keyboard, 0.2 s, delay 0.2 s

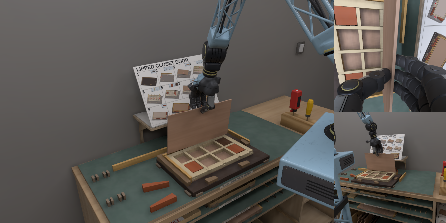R 137 493 1152, -14 97 22, -48 -26 84, 0, tips 0 -9 174, 30 13 178, 0 13 178, -30 13 178. Base. Camera 1610, -2 40 92, 100 5 0

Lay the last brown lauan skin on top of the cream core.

> f5 thumb 0 -1 1
